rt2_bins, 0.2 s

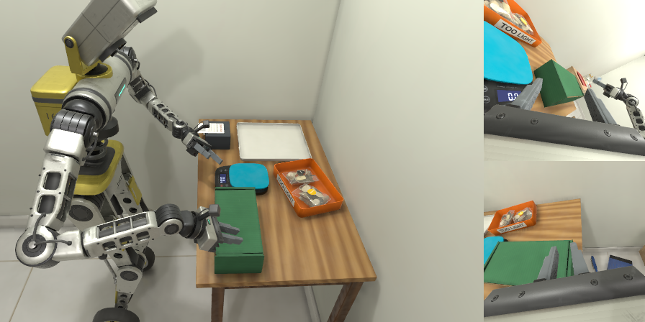R 483 -348 187, 80 25 -54, 29 -96 -1, 23. L 394 55 132, 69 -72 -8, -47 -54 70, 79. Base. Camera 452 -982 971, 4 77 -63, 100 1 7

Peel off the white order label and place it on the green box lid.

0 132 134 128 125 137 133 201 121 147 127 120 135 156 84 128 128 128
